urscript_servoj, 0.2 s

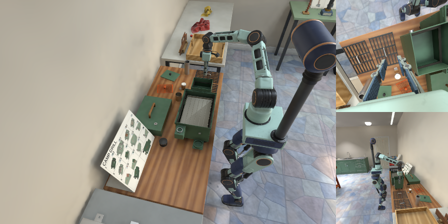R joints 82 59 55 75 -46 71 -23, 392 -464 223, -1 4 -100, 4 100 4, 38. Torso joints 398. Base. Camera 301 971 1304, 19 -65 -74, -97 -23 -5
servoj([1.4354, 1.0269, 0.9578, 1.3173, -0.8112, 1.2463, -0.4022])
rq_move(185)
set_torso([0.398])
set_base([0.000, 0.000, 0.0000])

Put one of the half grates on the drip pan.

servoj([1.4107, 1.1245, 0.9033, 1.2754, -0.8807, 1.1644, -0.4107])
